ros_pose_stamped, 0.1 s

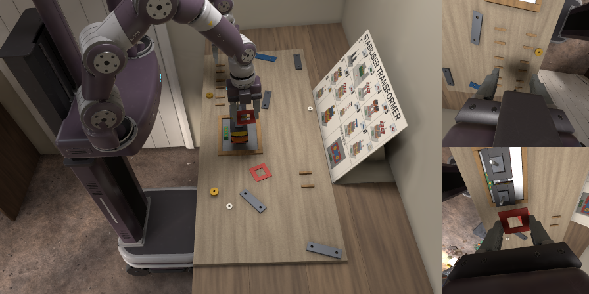R 420 -72 191, 1 -10 -99, 100 9 1, 55. L 363 227 170, 0 -1 -100, -100 2 0, 68. Base. Camera 428 -837 1007, -8 62 -78, 100 1 -9
right_pose: {position: {x: 0.4202, y: -0.0718, z: 0.1906}, orientation: {x: 0.675, y: 0.736, z: -0.033, w: 0.040}}
right_gripper: {position: 0.0549}
left_pose: {position: {x: 0.3632, y: 0.2274, z: 0.1696}, orientation: {x: 0.702, y: -0.713, z: 0.001, w: 0.003}}
left_gripper: {position: 0.0676}
base: {forward: 0.0000, left: 0.0000, turn_left: 0.000}

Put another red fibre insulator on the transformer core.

right_pose: {position: {x: 0.3986, y: -0.0396, z: 0.1837}, orientation: {x: 0.701, y: 0.711, z: -0.035, w: 0.034}}
right_gripper: {position: 0.0450}
left_pose: {position: {x: 0.3634, y: 0.2273, z: 0.1694}, orientation: {x: 0.702, y: -0.713, z: 0.001, w: 0.003}}
base: {forward: 0.0001, left: 0.0000, turn_left: -0.001}
